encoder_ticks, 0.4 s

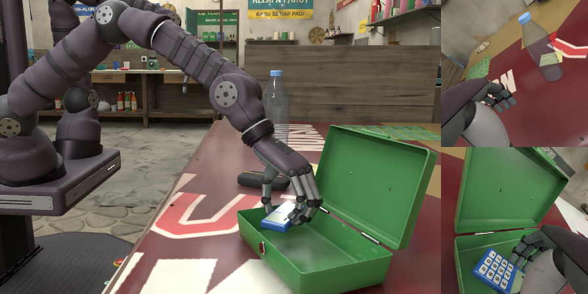R joints -22 50 -49 79 13 22 7, 723 -396 65, 0 0 -100, 91 -42 0, 45, tips 16 8 140, 21 69 141, 4 68 140, -12 68 136, -27 65 121. L joints -108 30 -122 121 16 34 -14, 459 319 244, 0 0 -100, -99 -17 0, 96, tips 15 13 140, 21 -98 141, 4 -98 140, -12 -98 136, -27 -101 121. Torso joints 218. Camera 654 -1085 348, -8 97 -22, 100 8 0
1803,2612,1495,2947,2199,2300,2125,45,16,8,140,21,69,141,4,68,140,-12,68,136,-27,65,121,822,2388,663,3423,2225,2431,1885,96,15,13,140,21,-98,141,4,-98,140,-12,-98,136,-27,-101,121,218

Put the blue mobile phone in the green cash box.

1834,2645,1523,2960,2212,2246,2118,30,15,19,139,21,62,139,4,64,139,-13,66,135,-27,66,121,822,2388,662,3423,2225,2431,1884,96,15,13,140,21,-98,140,4,-98,140,-12,-99,136,-27,-100,121,218
